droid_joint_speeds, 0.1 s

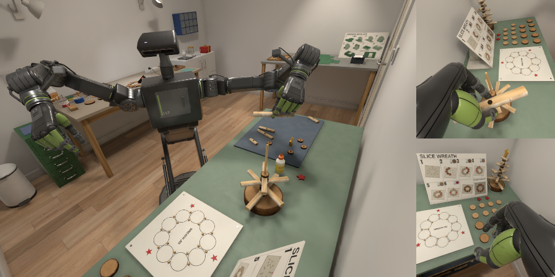R joints -20 130 29 87 139 -52 20, 521 -297 378, 1 43 -90, 100 0 1, 18, tips 15 23 124, 15 70 125, 6 43 75, -10 40 66, -21 39 60. L joints 97 63 -61 74 113 -89 0, 499 340 338, -16 -39 -91, -89 45 -3, 10, tips 16 -24 125, 16 -55 126, 7 -44 68, -10 -42 61, -21 -40 55. Torso joints 319. Base. Camera 1070 -8 671, -82 14 -55, 23 97 -9

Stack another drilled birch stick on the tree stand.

[0.00, 0.00, 0.00, 0.00, 0.00, 0.00, 0.00, 0.81, 0.000, 0.000, 0.000, 0.000, 0.000, 0.000, 0.000, 0.000, 0.000, 0.000, 0.000, 0.000, 0.000, 0.000, 0.000, 0.00, 0.00, 0.00, 0.00, 0.00, 0.00, 0.00, 1.00, 0.000, 0.000, 0.000, 0.000, 0.000, 0.000, 0.000, 0.000, 0.000, 0.000, 0.000, 0.000, 0.000, 0.000, 0.000, 0.000, 0.016, 0.083, -0.41]
